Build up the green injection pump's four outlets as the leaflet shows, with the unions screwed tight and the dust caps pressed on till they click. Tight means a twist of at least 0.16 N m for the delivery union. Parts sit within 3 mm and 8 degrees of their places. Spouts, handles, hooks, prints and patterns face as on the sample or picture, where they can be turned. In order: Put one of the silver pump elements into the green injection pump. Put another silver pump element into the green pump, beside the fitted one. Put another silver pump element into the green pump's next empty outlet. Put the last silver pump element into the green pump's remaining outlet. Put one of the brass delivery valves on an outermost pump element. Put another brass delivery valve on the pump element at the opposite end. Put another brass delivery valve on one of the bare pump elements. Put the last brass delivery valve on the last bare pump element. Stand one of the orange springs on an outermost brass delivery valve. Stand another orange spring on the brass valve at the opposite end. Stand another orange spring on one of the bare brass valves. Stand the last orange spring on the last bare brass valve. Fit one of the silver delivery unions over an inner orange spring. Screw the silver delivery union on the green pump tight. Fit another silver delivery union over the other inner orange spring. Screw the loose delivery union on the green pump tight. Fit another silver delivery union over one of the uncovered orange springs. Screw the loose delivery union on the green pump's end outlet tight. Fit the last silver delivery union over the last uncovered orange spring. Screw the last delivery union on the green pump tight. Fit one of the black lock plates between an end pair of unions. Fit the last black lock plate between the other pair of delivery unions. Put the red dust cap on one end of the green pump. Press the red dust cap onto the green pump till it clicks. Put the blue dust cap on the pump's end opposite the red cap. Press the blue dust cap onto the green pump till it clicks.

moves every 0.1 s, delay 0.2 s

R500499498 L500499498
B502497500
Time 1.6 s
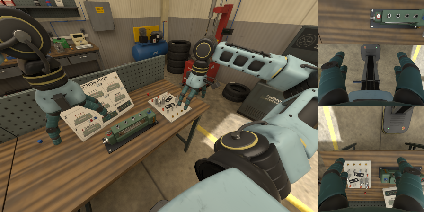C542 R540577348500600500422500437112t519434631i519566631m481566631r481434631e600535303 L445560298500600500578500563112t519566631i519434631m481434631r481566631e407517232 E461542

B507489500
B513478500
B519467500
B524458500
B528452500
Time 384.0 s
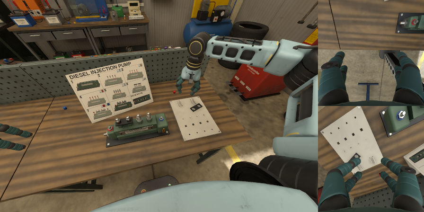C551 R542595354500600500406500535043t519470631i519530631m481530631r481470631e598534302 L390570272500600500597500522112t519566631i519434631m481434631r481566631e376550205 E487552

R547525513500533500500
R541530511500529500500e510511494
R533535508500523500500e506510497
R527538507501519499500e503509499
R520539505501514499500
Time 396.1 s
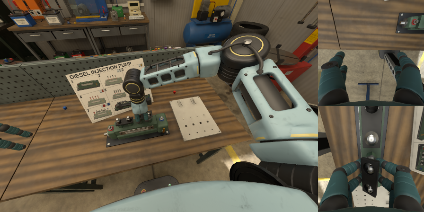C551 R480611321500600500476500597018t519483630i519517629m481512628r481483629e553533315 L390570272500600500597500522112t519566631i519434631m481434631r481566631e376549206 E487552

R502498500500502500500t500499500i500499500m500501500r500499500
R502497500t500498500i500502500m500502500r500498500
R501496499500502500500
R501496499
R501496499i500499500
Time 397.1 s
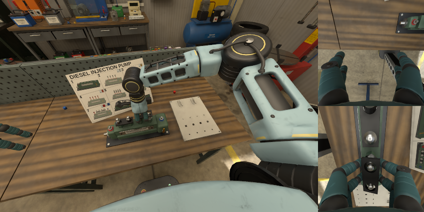C551 R480609321500600500478500598021t519481630i519518629m481514629r481480630e553532314 L390570272500600500597500522112t519566631i519434631m481434631r481566631e376549205 E487552

Rt500499500i500502500m500502500r500498500
hold
R501500499
Rt500499500
hold
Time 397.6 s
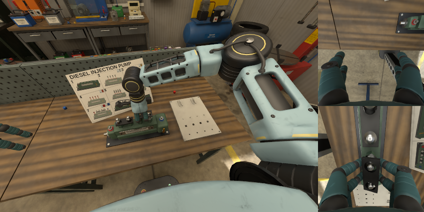C551 R480609321500600500478500598023t519480630i519519629m481516629r481479630e553532314 L390570272500600500597500522112t519566631i519434631m481434631r481566631e376549205 E487552

hold
hold
R502499499
hold
hold
hold
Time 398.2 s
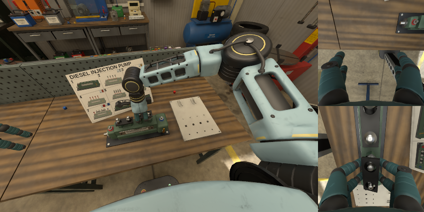C551 R480609321500600500478500598024t519479630i519520629m481516629r481478630e553532314 L390570272500600500597500522112t519566631i519434631m481434631r481566631e376549205 E487552

R501498499496500499500t500498500i500502500m500501500r500499500
R501497499491500498500
R501497500488500497500t500499500i500501500m500501500
R501498500487500497500
R501499500488500498500
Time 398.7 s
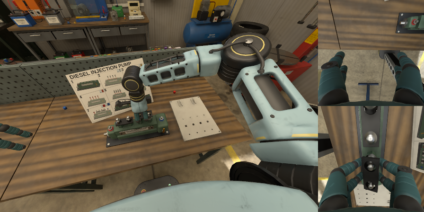C551 R480609321502600494478506597027t519477630i519521630m481517629r481478630e552534315 L390570272500600500597500522112t519566631i519434631m481434631r481566631e376549205 E487552

R501500499489500498500
R501501499
R501502499
R501503499
R501503499
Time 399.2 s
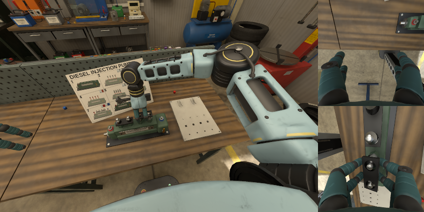C551 R480609320505598479478521595027t519477630i519521630m481517629r481477630e550538315 L390570272500600500597500522112t519566631i519434631m481434631r481566631e376549205 E487552

R501503499
R502502500r500501500
hold
hold
R501500499
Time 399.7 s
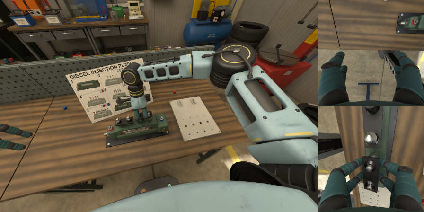C551 R480610321505598479478522595027t519477630i519521630m481517629r481477630e550539315 L390570272500600500597500522112t519566631i519434631m481434631r481566631e376549205 E487552

hold
hold
R501500500t500497500i500504501m500507501r500497500
Rt500496501i500505501m500508502r500495501
R501501501t500496501i500505501m500508502r500495501
R501502501i500504501m500506501
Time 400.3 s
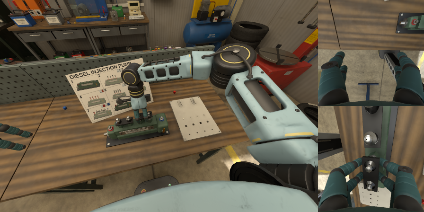C551 R480610321505598479479522595032t519475630i519523630m481521630r481476630e550539315 L390570272500600500597500522112t519566631i519434631m481434631r481566631e376549205 E487552

R501504500
R501505500t500499500
R502505499
R502506499
R502506499
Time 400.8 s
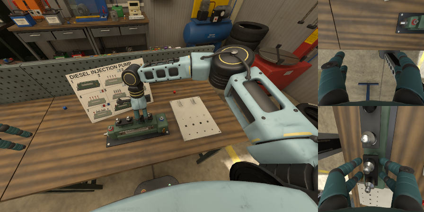C551 R480612321505598479479522595038t519473631i519527631m481527631r481473631e550540315 L390570272500600500597500522112t519566631i519434631m481434631r481566631e376549205 E487552

R501507499
R501506499
R501504499
R501502499
hold
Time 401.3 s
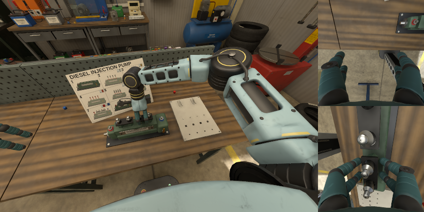C551 R480614321505598479479522595038t519472631i519527631m481527631r481473631e549541316 L390570272500600500597500522112t519566631i519434631m481434631r481566631e376549205 E487552

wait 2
R502499499501500500500t500495500i500505500m500505500r500495500
R502498499502500501500
R502497499504500501500r500496500
R501496498506500502500t500499500e502490499
R501493498508500502500
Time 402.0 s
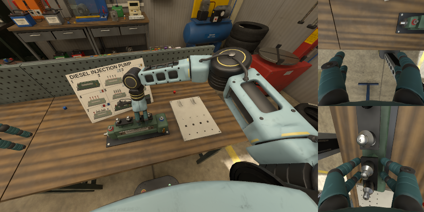C551 R480615321505598480478520596046t519468631i519530631m481531631r481469631e550541316 L390570272500600500597500522112t519566631i519434631m481434631r481566631e376549205 E487552

R501489498510500502500
R502485498510500502500
R502480498509500502500
R502473498508500502500
R502468498507500502500
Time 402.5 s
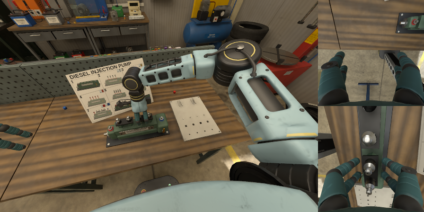C551 R480611321502600492478508597047t519468631i519532631m481532631r481468631e552534315 L390570272500600500597500522112t519566631i519434631m481434631r481566631e376549205 E487552

R501466499
R501468499
R501474499e501487496
R501480499
R502488499
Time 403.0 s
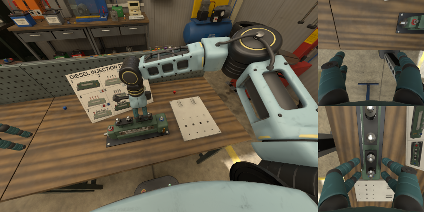C551 R480598321500600500478500597047t519468631i519532631m481532631r481468631e555528313 L390570272500600500597500522112t519566631i519434631m481434631r481566631e376549205 E487552

hold
hold
hold
hold
B503501500
